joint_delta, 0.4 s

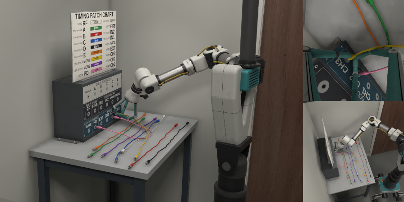R joints 94 52 -116 92 60 -46 -64, 759 -353 19, 52 -3 -85, -44 84 -30, 6, tips 0 -11 165, 6 7 165, -3 8 166. Torso joints 363. Base. Camera -415 1269 656, 50 -83 -26, -85 -52 2

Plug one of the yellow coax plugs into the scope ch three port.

R502505501512495496503516t500492502i511502502m488502502 B500500501
